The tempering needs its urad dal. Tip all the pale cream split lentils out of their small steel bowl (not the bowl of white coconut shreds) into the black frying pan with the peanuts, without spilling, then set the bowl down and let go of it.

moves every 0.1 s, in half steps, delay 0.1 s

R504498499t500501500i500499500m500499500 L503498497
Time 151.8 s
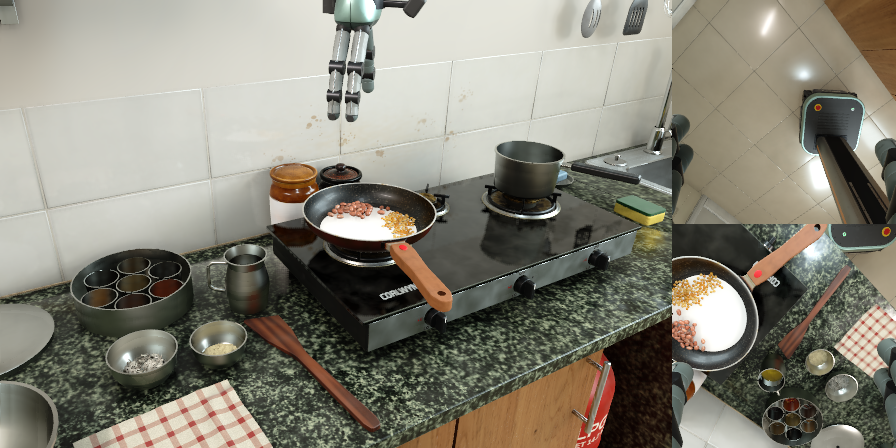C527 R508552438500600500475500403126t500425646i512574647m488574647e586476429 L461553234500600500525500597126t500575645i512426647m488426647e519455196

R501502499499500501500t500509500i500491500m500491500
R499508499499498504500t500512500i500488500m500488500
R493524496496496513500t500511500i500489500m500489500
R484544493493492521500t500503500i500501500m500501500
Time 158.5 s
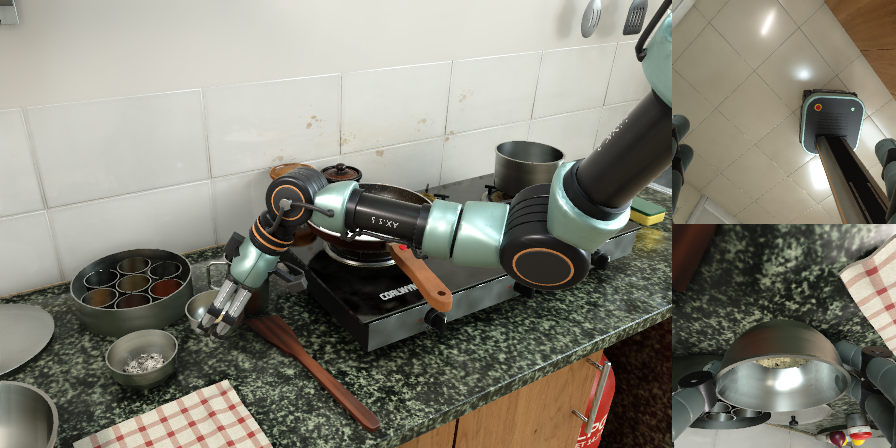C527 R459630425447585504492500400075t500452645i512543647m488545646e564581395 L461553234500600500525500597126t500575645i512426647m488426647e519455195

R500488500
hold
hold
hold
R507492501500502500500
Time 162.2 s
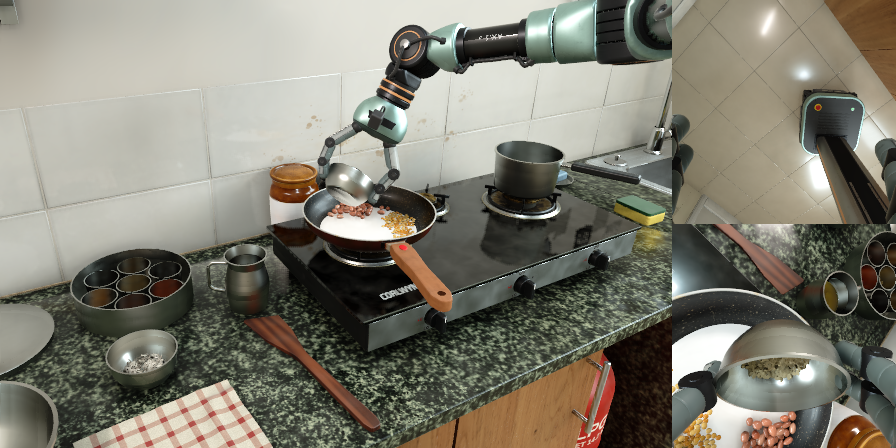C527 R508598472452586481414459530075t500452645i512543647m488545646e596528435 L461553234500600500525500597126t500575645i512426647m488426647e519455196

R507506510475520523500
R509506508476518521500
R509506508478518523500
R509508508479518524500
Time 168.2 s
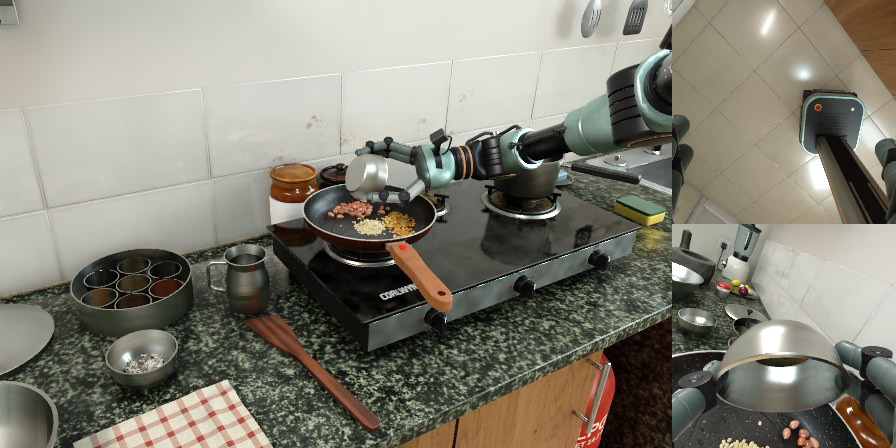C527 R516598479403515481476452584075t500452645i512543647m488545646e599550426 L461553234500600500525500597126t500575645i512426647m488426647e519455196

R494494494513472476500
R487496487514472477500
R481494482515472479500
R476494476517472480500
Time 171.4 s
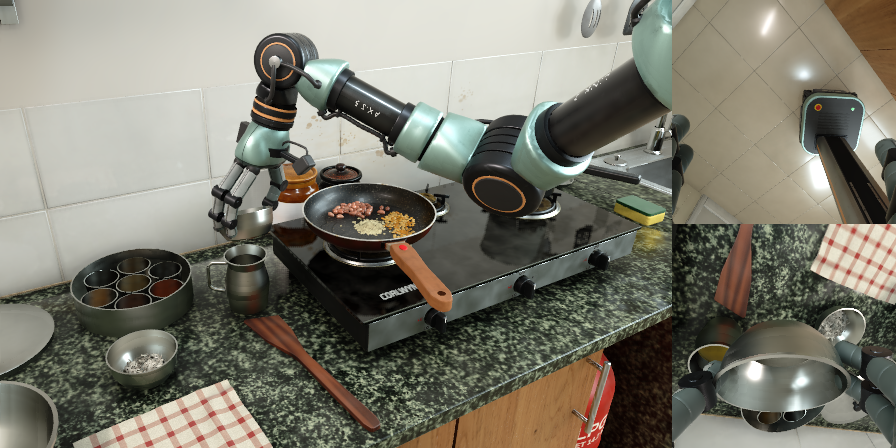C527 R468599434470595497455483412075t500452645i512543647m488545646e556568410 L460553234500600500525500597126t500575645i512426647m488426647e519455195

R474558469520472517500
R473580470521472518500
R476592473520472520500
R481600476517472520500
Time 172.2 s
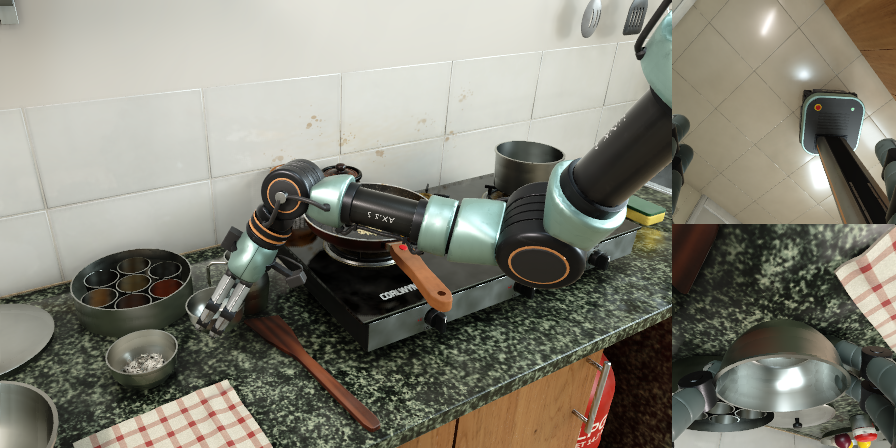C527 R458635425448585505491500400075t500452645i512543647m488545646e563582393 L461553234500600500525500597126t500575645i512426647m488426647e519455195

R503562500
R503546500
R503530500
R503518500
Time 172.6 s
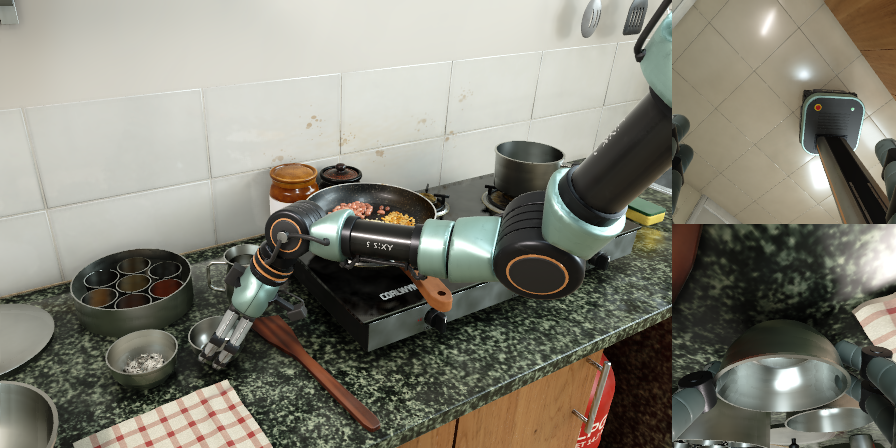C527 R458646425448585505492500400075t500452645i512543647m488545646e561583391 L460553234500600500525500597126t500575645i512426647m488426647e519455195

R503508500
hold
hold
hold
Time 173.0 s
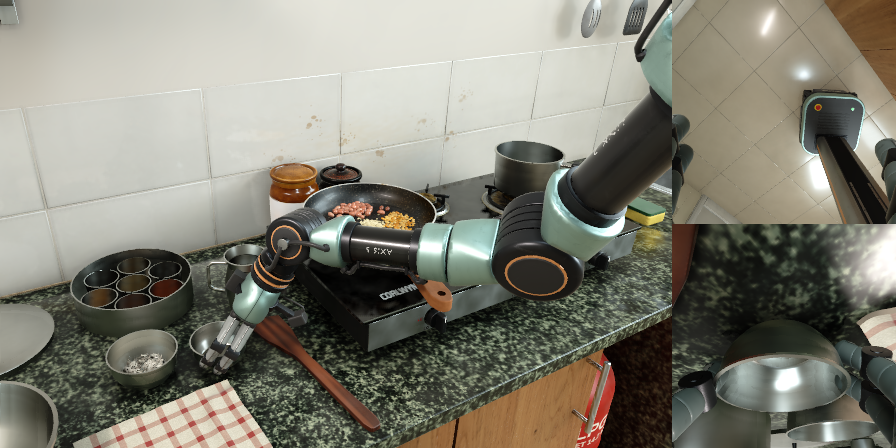C527 R459647425448585505492500400075t500452645i512543647m488545646e561583391 L461553234500600500525500597126t500575645i512426647m488426647e519455195

hold
R501500501
hold
hold
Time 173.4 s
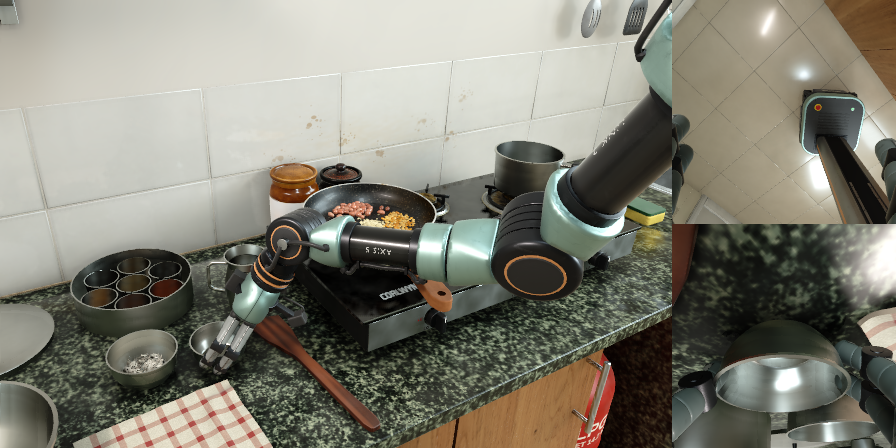C527 R459647425448585504492500400075t500452645i512543647m488545646e561583391 L461553234500600500525500597126t500575645i512426647m488426647e519455195

R501498501t500510499i500491499m500492500
Rt500503500i500497500m500497500
R501496501t500499500i500501500m500501500
Rt500498500i500502500m500502500
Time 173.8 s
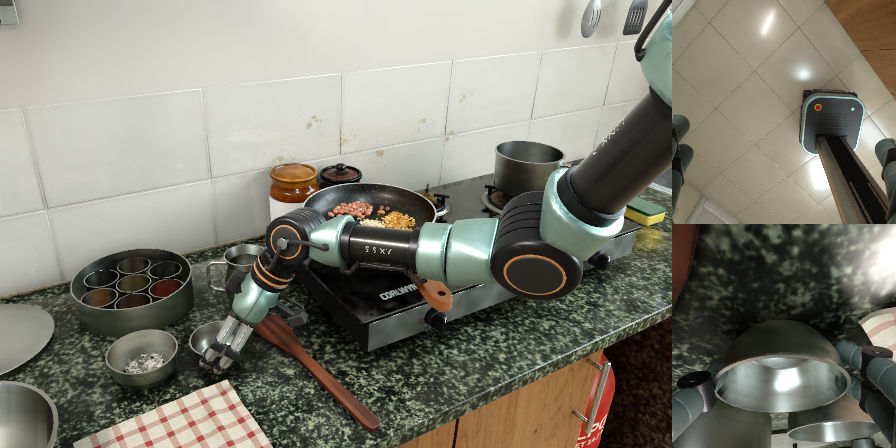C527 R458647425448585504492500400077t500450645i512544647m488545646e561583391 L460553234500600500525500597126t500575645i512426647m488426647e519455195

R503494500t500497500i500503500m500503500
Rt500496500i500504500m500504500
R501492499t500489500i500514500m500512500
R501488499t500492500
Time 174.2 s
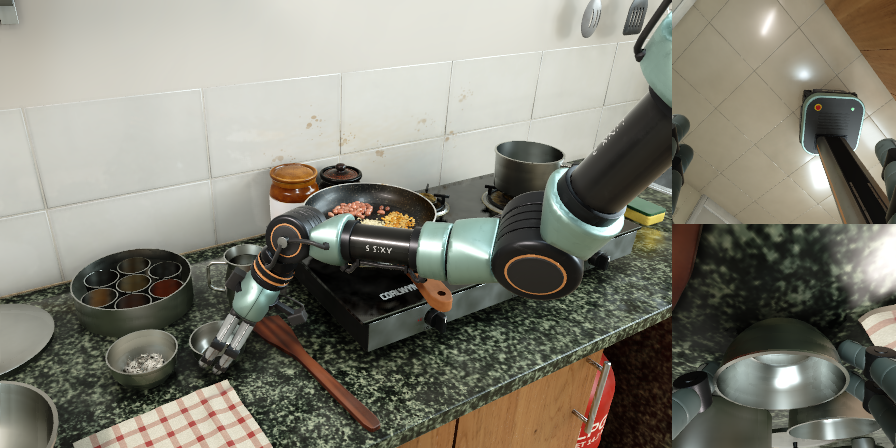C527 R459647425448585505492500400084t500447645i512547647m488549647e561583391 L460553234500600500525500597126t500575645i512426647m488426647e519455195

R503472500t500495500
R503454500
R507434501
R514420500t500499500i500501500m500502500
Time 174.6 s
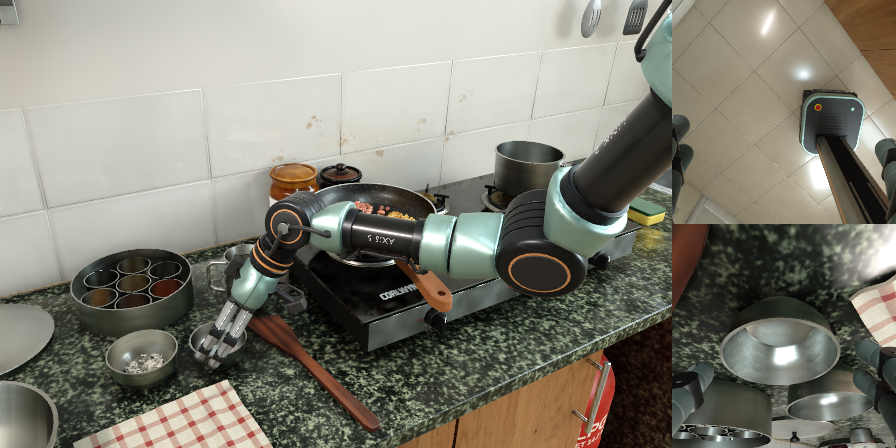C527 R459640425448585505492500400101t500440645i512558647m488558647e563582392 L460553234500600500525500597126t500575645i512426647m488426647e519455195

R525412497t500491500i500510500m500510500
R534412497t500487501i500512501m500512501
R538428495i500512500m500511500
R535446496t500494500i500507499m500507500
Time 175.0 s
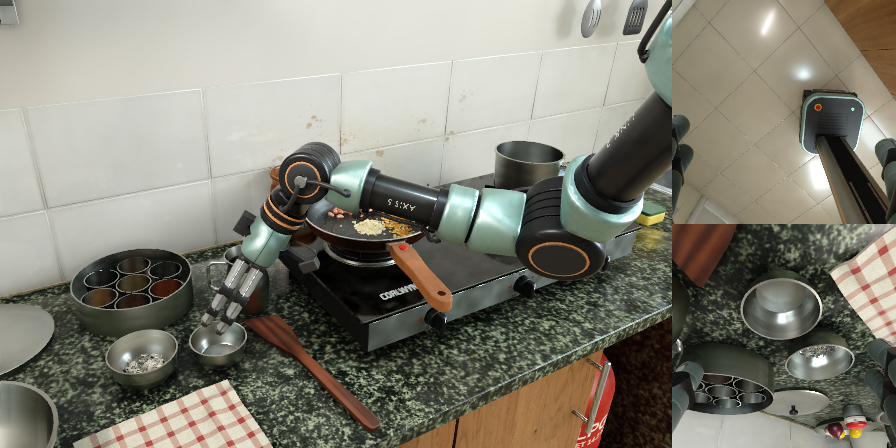C527 R465620424448585505492501400125t500428646i512571647m488570647e572580400 L461553234500600500525500597126t500575645i512426647m488426647e519455195

R524466498t500497499
R514482500
R506492500i500501500
Rt500499500
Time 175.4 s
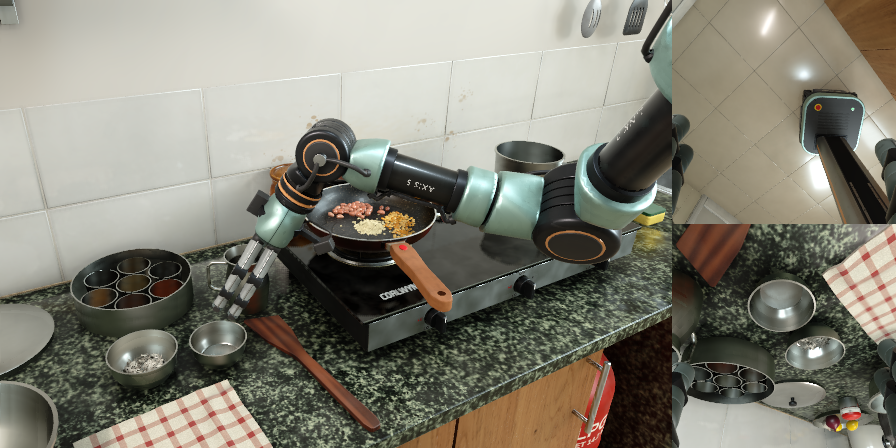C527 R468616424448585505492501400126t500426645i512574646m488574647e575578403 L461553234500600500525500597126t500575645i512426647m488426647e519455196

hold
hold
hold
hold
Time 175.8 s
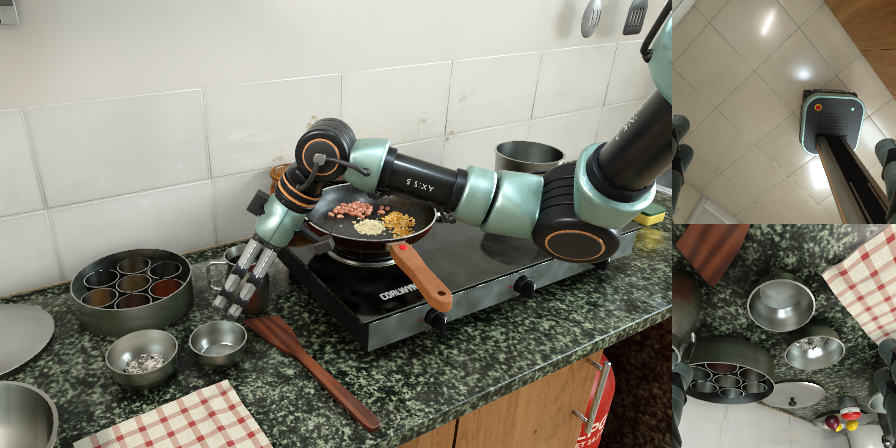C527 R468616424448585505492500400126t500425645i512574647m488574647e576578403 L460553234500600500525500597126t500575645i512426647m488426647e519455196

hold
hold
hold
hold
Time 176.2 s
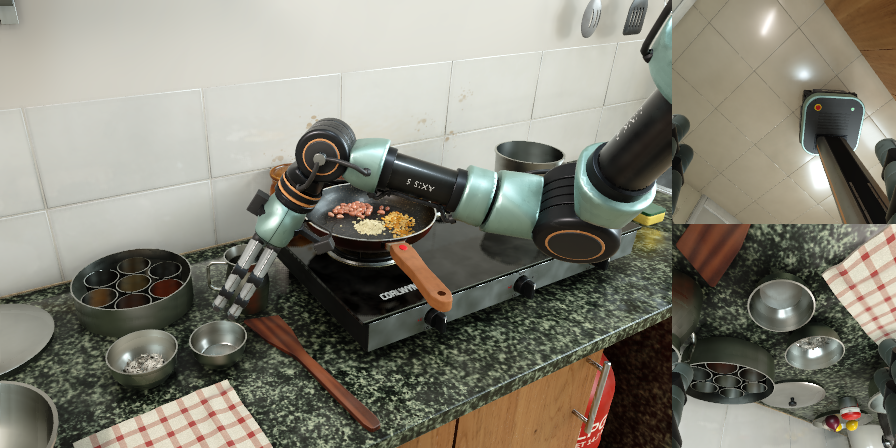C527 R468616424448585505492500400126t500425646i512574647m488574647e576578403 L460553234500600500525500597126t500575645i512426647m488426647e519455196

hold
hold
hold
hold
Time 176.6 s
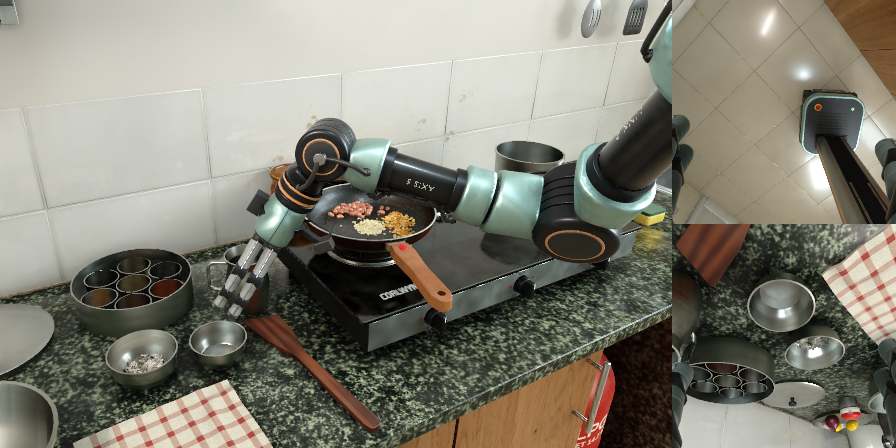C527 R468616424448585505492500400126t500425646i512574647m488574647e576578403 L460553234500600500525500597126t500575645i512426647m488426647e519455196

hold
hold
hold
hold
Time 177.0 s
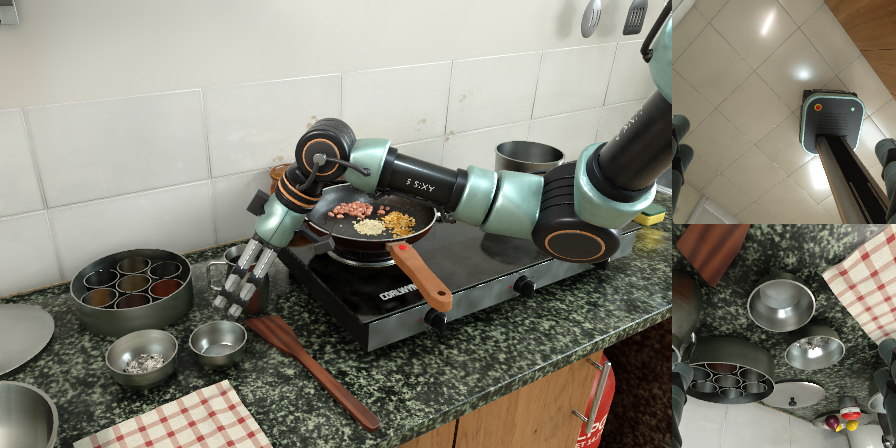C527 R468616424448585505492500400126t500425646i512574647m488574647e576578403 L460553234500600500525500597126t500575645i512426647m488426647e519455196

done
